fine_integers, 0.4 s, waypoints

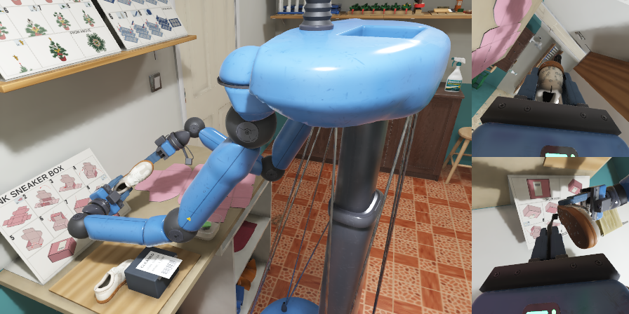R 598 119 249, 56 63 -53, -64 74 20, 9. L 622 212 201, 32 -95 3, 49 20 85, 45. Base. Camera -282 793 807, 51 -73 -46, -83 -56 -3
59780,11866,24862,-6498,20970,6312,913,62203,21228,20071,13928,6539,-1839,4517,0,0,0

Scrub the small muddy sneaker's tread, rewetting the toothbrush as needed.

59505,11795,25055,-6575,20990,6398,0,62109,21193,20180,13916,6529,-1839,3529,2,21,4
